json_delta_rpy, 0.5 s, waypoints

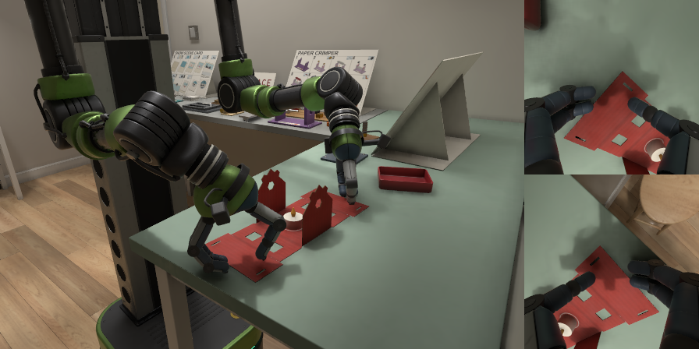R 547 -169 9, 20 6 -98, -61 -77 -17, 41, tips 0 -29 130, 12 28 130, -12 31 132. L 555 124 10, 19 -7 -98, 56 -81 17, 41, tips 0 29 130, 12 -28 131, -12 -31 132. Base. Camera 867 -448 322, -65 66 -37, 72 69 -3

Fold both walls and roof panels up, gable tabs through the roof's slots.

{"right": {"position": {"x": 0.2, "y": 4.5, "z": 22.3}, "rotation": {"roll": -0.2, "pitch": -0.2, "yaw": 0.8}, "grip": 0.32, "thumb": {"thumb_x": 0.0, "thumb_y": 0.2, "thumb_z": -0.1}, "index": {"index_x": 0.0, "index_y": -0.3, "index_z": -0.1}, "middle": {"middle_x": 0.0, "middle_y": -4.7, "middle_z": -1.8}}, "left": {"position": {"x": 0.3, "y": -5.2, "z": 21.9}, "rotation": {"roll": -0.1, "pitch": -0.1, "yaw": 0.1}, "grip": 0.32, "thumb": {"thumb_x": 0.0, "thumb_y": -0.5, "thumb_z": -0.5}, "index": {"index_x": 0.0, "index_y": -0.6, "index_z": 0.8}, "middle": {"middle_x": 0.0, "middle_y": 4.8, "middle_z": -2.0}}, "base": {"forward": -0.3, "left": 0.1, "turn_left": 0.0}}
